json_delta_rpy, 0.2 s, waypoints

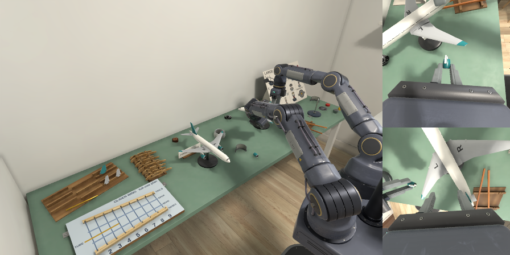R 627 -377 163, -5 9 -99, 14 -99 -10, 55. L 618 -230 94, 10 -59 -80, -98 6 -17, 18. Base. Camera -43 858 848, 65 -55 -53, -65 -76 -1

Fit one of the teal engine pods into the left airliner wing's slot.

{"right": {"position": {"x": 12.0, "y": -19.6, "z": -3.2}, "rotation": {"roll": -1.8, "pitch": -5.0, "yaw": 14.6}}, "left": {"position": {"x": 0.1, "y": 0.0, "z": -0.2}, "grip": 0.11}, "base": {"forward": -0.1, "left": 0.2, "turn_left": 0.0}}
